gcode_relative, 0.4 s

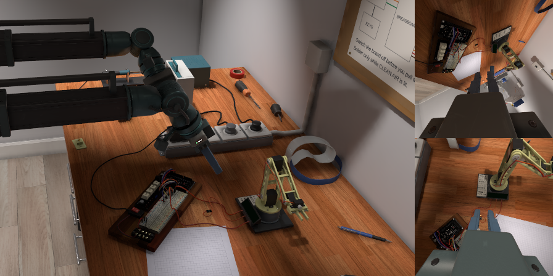R 985 -167 905, 52 -1 -86, -1 -100 0, 16. L 928 -19 959, 27 -73 -63, 92 0 40, 14. Camera 584 -1073 1619, 32 78 -54, 94 -32 9

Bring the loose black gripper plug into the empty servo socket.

T1 G91 G1 X-0.1 Y0.4 Z-40.2
T2 G91 G1 X-0.1 Y0.1 Z-40.5
